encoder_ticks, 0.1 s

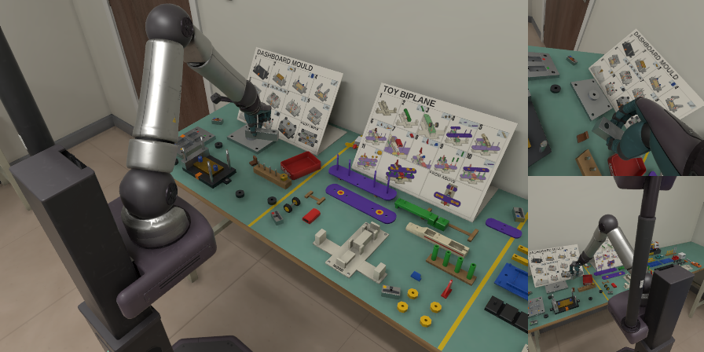R joints -28 42 -12 99 -90 -12 88, 589 227 154, 3 2 -100, 87 48 4, 18, tips 15 31 124, 23 64 125, 7 64 125, -10 43 56, -22 42 51. Torso joints 751. Base. Camera -234 -682 941, 53 57 -63, 69 -72 -8
1726,2530,1917,3171,1028,1910,3045,18,15,31,124,23,64,125,7,64,125,-10,43,56,-22,42,51,751,0,0,2048

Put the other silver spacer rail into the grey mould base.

1605,2507,1899,3211,1246,2147,3126,4,18,57,115,22,52,122,5,53,120,-11,42,56,-22,42,51,751,0,0,2048
